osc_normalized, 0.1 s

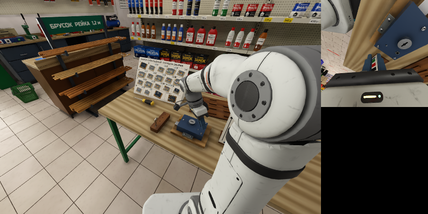R 392 -71 123, -25 -38 -89, 95 7 -30, 15. Base. Camera 9 148 563, 77 -2 -64, -3 -100 0

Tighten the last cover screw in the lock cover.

[0.003, 0.000, 0.005, 0.082, 0.007, 0.122, 0.73, 0.000, 0.000, 0.000]
